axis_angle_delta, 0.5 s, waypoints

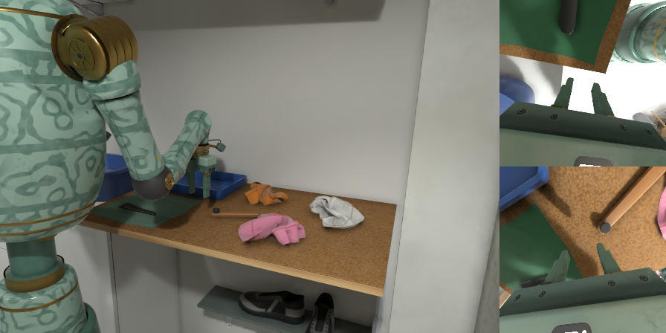R 427 -186 76, 1 2 -100, -19 -98 -2, 52. L 300 156 113, 0 -1 -100, -100 0 0, 35. Base. Camera -486 -799 440, 87 42 -25, 43 -90 1

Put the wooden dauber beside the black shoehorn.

right position: 2.7 -6.9 -1.3; rotation: -0.01 0.00 -1.00 32.4
left position: 0.0 0.0 0.0
base: 0.0 0.0 0.0
